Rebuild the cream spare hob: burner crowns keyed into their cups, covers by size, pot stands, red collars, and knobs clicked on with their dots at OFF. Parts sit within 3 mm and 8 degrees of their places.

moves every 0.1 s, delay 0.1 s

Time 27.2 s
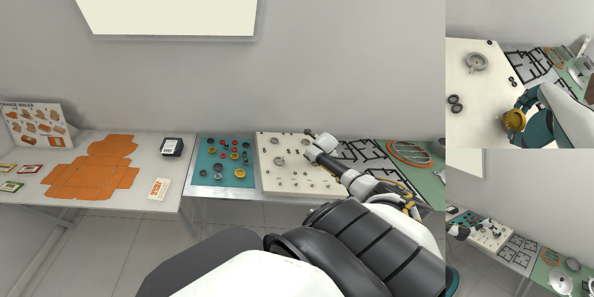C549 R632663374500600500589500545033t515522624i524571626m506569625r490543556l478542551e605592283 E474549

R498497500
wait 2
R499498499
R499500499502500501500
R500501498502501501500
R500502498502501501500
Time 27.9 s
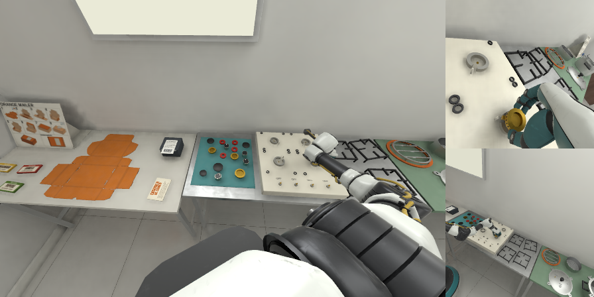C549 R632664374499600501589500545033t515522624i524571626m506569625r490543556l478542551e605592283 E474549

R500502498
R499502499501500500500
R499502499
R498502499
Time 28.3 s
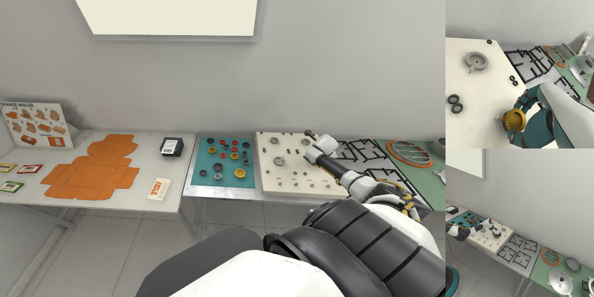C549 R632666374499600502590500544033t515522624i524571626m506569625r490543556l478542551e604593282 E474549

R499502499
R499502500
R499501500
R498501499
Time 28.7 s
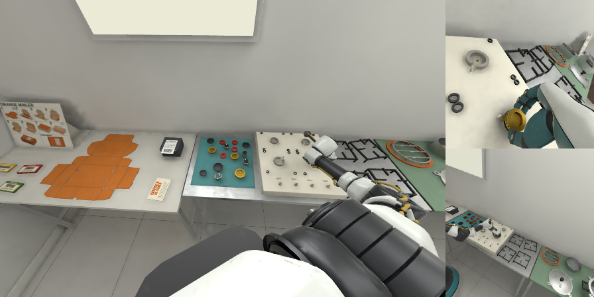C549 R632667374499600502590500545033t515522624i524571626m506569625r490543556l478542551e603595283 E474549

R499501499
hold
hold
Rm501491498
